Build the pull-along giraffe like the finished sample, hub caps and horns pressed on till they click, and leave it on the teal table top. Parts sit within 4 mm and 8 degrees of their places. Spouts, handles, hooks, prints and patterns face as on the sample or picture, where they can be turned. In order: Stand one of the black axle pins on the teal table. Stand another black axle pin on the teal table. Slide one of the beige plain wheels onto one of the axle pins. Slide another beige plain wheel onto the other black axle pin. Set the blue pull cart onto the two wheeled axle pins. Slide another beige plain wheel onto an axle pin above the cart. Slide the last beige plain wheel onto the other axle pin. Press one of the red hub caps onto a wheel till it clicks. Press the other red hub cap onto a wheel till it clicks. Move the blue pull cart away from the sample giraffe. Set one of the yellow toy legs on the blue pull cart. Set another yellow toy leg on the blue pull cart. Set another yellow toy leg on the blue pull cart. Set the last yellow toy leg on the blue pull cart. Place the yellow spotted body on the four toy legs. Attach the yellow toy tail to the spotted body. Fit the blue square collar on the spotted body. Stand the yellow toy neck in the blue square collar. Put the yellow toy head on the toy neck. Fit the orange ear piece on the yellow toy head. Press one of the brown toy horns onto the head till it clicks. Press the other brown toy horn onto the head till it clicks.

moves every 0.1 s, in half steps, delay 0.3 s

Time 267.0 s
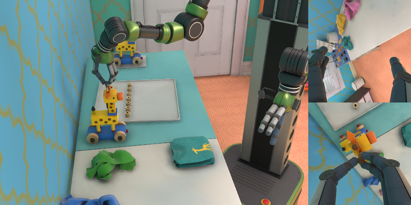C534 R442686561502600494594496466004t500489645i512512646m488509646e528647606 L580680464455566440540575553126t500575645i512426647m488426647e647660553

R502512502
R502516502
R502518502
R502518502
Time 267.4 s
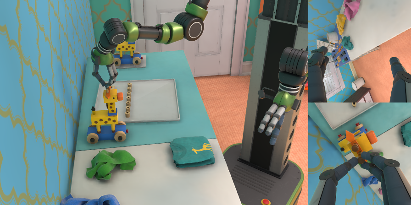C534 R442688561502600494594496466004t500489645i512512646m488509646e528648606 L580680464455566440540575553126t500575645i512426647m488426647e647660553

R502518502
R502516502
R502510500
R502506502
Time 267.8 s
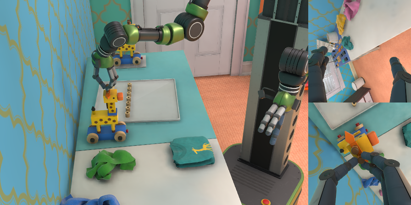C534 R442692561502600494594496466004t500489645i512512646m488509646e528648607 L580680464455566440540575553126t500575645i512426647m488426647e647660553

hold
hold
R502510502t500510496i500490496m500494498
R502512502t500516493i500486494m500489496
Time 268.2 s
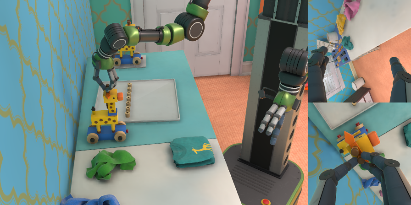C534 R442693561502600494594496466004t500489645i512511646m488509646e528648607 L581680464455566440540575553126t500575645i512426647m488426647e647660553

Rt500516492m500488495
Ri500485493
R502510502
hold
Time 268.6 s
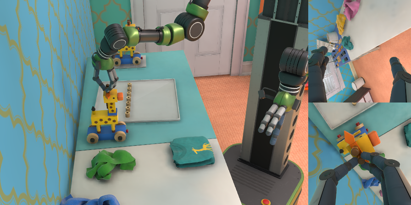C534 R442693561502600494594496466003t500490644i512511645m488508646e528648607 L581680464455566440540575553126t500575645i512426647m488426647e647660553

hold
R505502503
R505498503t500511495i500489496m500491497
R503496504t500504499i500496499m500497499
R502496502t500499500i500501500m500501500
